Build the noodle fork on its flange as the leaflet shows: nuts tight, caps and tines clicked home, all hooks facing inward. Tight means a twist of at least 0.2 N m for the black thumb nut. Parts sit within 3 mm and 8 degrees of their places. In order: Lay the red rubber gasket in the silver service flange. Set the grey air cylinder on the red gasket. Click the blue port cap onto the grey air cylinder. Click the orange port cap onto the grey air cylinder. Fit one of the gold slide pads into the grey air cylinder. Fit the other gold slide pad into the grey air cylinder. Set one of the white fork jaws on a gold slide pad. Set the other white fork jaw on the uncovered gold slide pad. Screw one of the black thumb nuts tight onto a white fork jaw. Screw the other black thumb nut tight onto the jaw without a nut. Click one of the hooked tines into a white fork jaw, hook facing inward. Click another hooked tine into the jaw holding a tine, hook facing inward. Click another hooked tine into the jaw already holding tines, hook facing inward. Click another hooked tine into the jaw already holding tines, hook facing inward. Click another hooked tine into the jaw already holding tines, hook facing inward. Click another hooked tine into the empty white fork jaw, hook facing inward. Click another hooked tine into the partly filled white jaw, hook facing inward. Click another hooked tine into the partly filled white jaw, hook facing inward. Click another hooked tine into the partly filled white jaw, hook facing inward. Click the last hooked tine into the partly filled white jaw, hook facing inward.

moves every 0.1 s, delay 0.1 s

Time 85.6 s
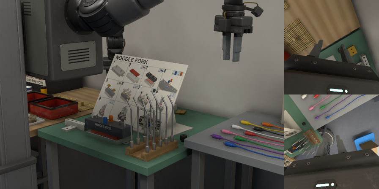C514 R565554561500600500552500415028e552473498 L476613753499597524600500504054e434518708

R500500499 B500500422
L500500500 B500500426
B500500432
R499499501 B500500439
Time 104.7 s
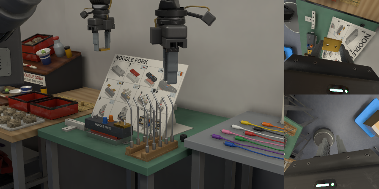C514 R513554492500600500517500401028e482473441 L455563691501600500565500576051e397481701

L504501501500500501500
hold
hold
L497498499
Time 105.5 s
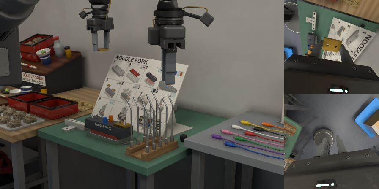C514 R514554492499600500517500401028e482473441 L456564691500600500565500576051e397481701

hold
L498506492500507500500
L498516485500515500500
L498528476500524500500
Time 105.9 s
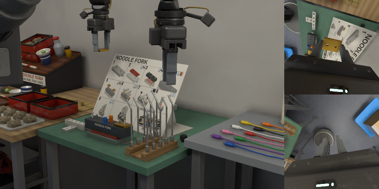C514 R514554492499600500517500401028e482473441 L456565689500600500569500572051e398482701

L498535470500530500500
L497541463500536500500
L496544459500541500500
L496546457499543500500e529528496
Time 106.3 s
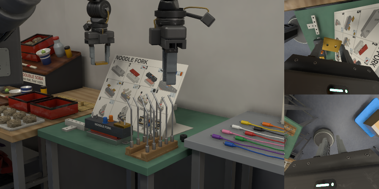C514 R514554492499600500517500401028e482473441 L455580677499600500594500535051e406488701

L496547457499542500500e531529494
L496548457499542499500e532536492
L496547458500541499500e534538488
L497541463500537499500e532534485
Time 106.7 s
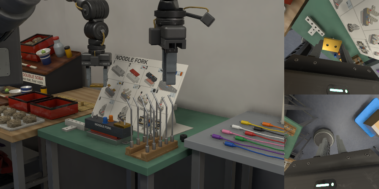C514 R514554492499600500517500401028e482473441 L453600659500600500597500476051e419502697

L497536467500532500500
L498526476500524500500
L498518483499517500500
L499509492499509500500
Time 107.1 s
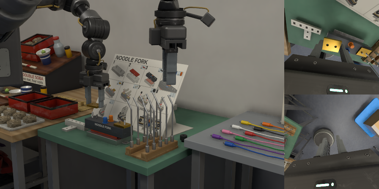C514 R514554492499600500517500401028e482473441 L453613647500600500579500439051e429512692

hold
hold
hold
L500499499
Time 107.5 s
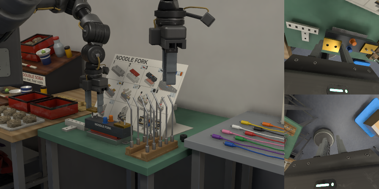C514 R514554492499600500517500401028e482473441 L452615646500600500576500435051e429512692

L500500499
L500502499501500499500
L500504500
L500505500
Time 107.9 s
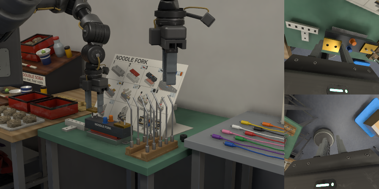C514 R514554492499600500517500401028e482473441 L452616646500600500576500435051e430513691

L501505500
L500505500
L500505500
L500505500
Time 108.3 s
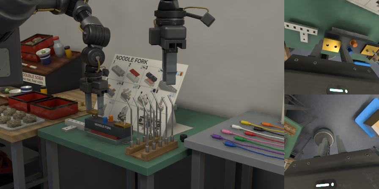C514 R514554492499600500517500401028e482473441 L453618646500600500576500435051e430515691

L500505500
L500505500
L500505500
L500505500
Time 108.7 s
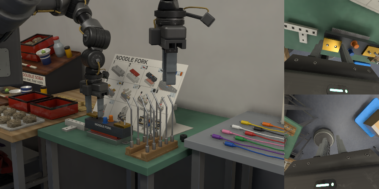C514 R514554492499600500517500401028e482473441 L453620646500600500576500435051e430517691

L500505500
L500505499
hold
L500501500
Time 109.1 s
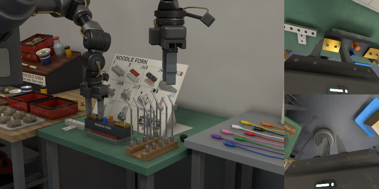C514 R514554492499600500517500401028e482473441 L453622646500600501576500435051e431518691

L500500500
hold
hold
L500500500500500500513
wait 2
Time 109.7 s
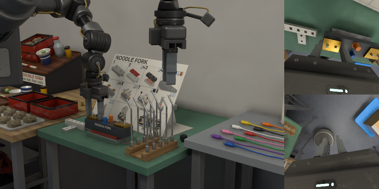C514 R514554492499600500517500401028e482473441 L453623646500600501576500435063e431518691

hold
L500496500
L500487500
L499480500
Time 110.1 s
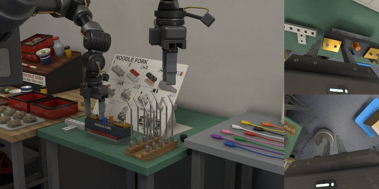C514 R514554492499600500517500401028e482473441 L453621646500600501576500435064e431517691

L497479501e496482503
L494484504500500500482e494485504
L488492508
L479498513
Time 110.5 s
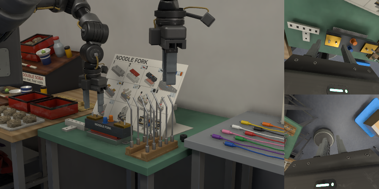C514 R514554492499600500517500401028e482474441 L450614647500600501576500435050e428511693

L471501518
Re501500500 L464506522e460514525
L459511525e452520528
L461518524e454520523
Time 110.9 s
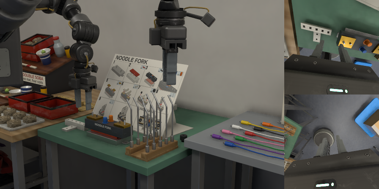C514 R514554492499600500517500401028e482473441 L437616655500600500576500435046e413516702

L468525520500501500500e462519517
L479527513e473523509
L489524507e483523504
L497516503e492516501
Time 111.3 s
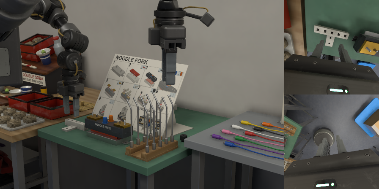C514 R514554492499600500517500401028e482474441 L427626662500600500576500435046e401524706

L499508500
L500502500
hold
hold
L500507500
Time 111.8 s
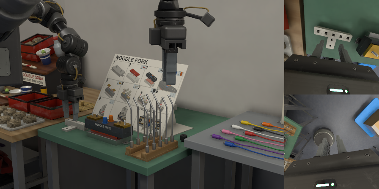C514 R514554492499600500517500401028e482474441 L427628662500600500576500435046e400526706

L500514500
L500519499
L500519500
L500516500
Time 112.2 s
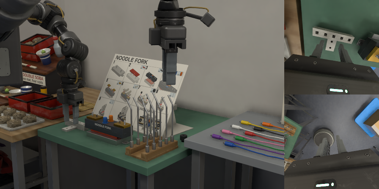C514 R514554492499600500517500401028e482473441 L427634661500600500576500435046e401531705

L500511500500500500475
L500506500
hold
hold
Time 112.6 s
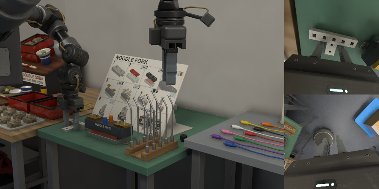C514 R514554492499600500517500401028e482473441 L427638662500600500576500435033e401533705

hold
hold
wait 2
L500491500
L500483500500502500500
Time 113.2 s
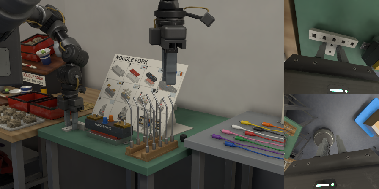C514 R514554492499600500517500401028e482474441 L427637662500600500576500435032e401532705

L500478500500507500500
L500477500500513500500
L500473500500520500500e500480502
L500468499500526501500
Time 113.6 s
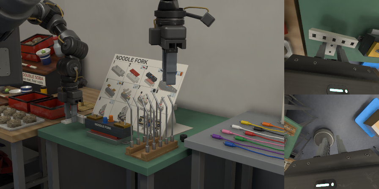C514 R514554492499600500517500401028e482473441 L427628662501600500563500423032e400526707

L501467499500530501500
L503469498500530500500
L508476495500530500500
L514483491500529500500
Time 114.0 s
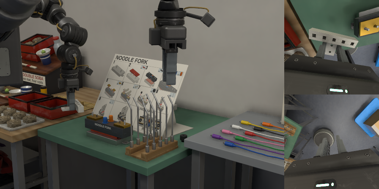C514 R514554492499600500517500401028e482473441 L428615661500600500526500404032e400518707

L522491487500530500500
L528496483500530500500e535494487
L534501478500534500500
L538502475500537500500
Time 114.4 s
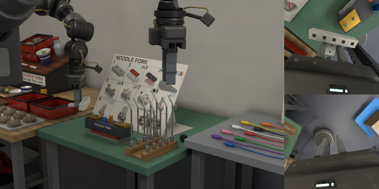C514 R514554492499600500517500401028e482474441 L439613654500600500482500402032e414516702

L537503476500536500500
L533502479500532500500
L525502484500524499500
L517501489500516499500
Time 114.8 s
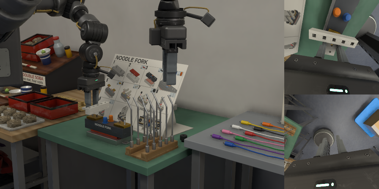C514 R514554492499600500517500401028e482474441 L453614645500600500441500419032e428517693

L508501494500508499500
L503500498
L500499500499501500500
hold
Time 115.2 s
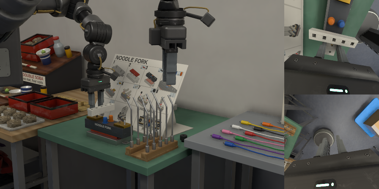C514 R514554492499600500517500401028e482474441 L455615644500600500435500424032e430517692

L500499500500500500500
L500501500
L500503501
L499505501
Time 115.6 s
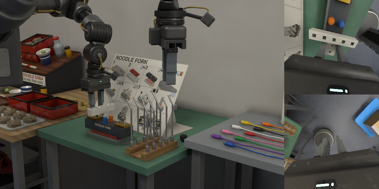C514 R514554492499600500517500401028e482474441 L455615644500600500435500424032e430517691

L500505501
L500505501e501501499
L500506500e502501498
L500506500
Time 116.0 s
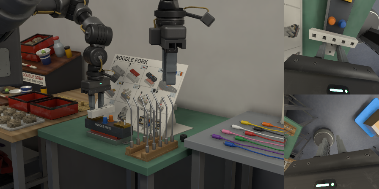C514 R514554492499600500517500401028e482473441 L455617644500600500435500424032e430518691

L500506500
L500506500
L500505500
L500504500
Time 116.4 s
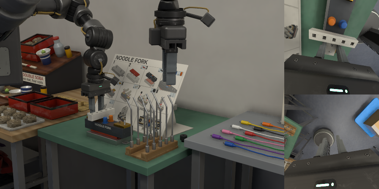C514 R514554492499600500517500401028e482473441 L455620644500600500435500424032e430520691

hold
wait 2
L500501500500500500512
hold
hold
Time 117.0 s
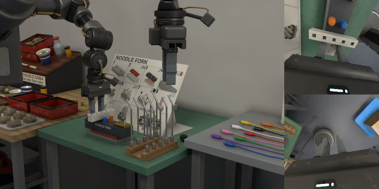C514 R514554492499600500517500401028e482473441 L455620644500600500435500424032e430520691

hold
L500498500
L500490500
L500482500
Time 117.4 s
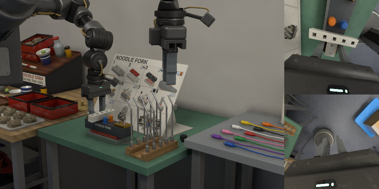C514 R514554492499600500517500401028e482473441 L455620644500600500435500424044e430520691

L501477502500499500500
L502478505500497500503
L506479511499493499500
L508481518499489499500
